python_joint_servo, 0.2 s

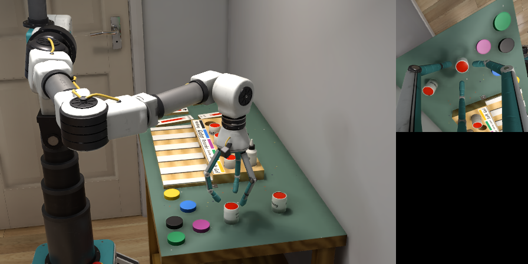R joints 82 74 -81 113 86 -90 -89, 510 -425 76, 0 0 -100, -62 79 0, 59, tips 0 -36 200, 31 18 199, -32 18 200. Torso joints 324. Base. Camera 316 -1632 842, 8 90 -43, 100 -9 -1
arm.servo_j([1.440, 1.298, -1.412, 1.979, 1.509, -1.576, -1.558])
arm.gripper.move(0.059)
arm.move_thumb(0.000, -0.036, 0.200)
arm.move_index(0.031, 0.018, 0.199)
arm.move_middle(-0.032, 0.018, 0.200)
torso.move(0.324)
base.move(0.000, 0.000, 0.000)

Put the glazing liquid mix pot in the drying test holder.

arm.servo_j([1.441, 1.296, -1.459, 1.973, 1.492, -1.534, -1.559])
torso.move(0.325)
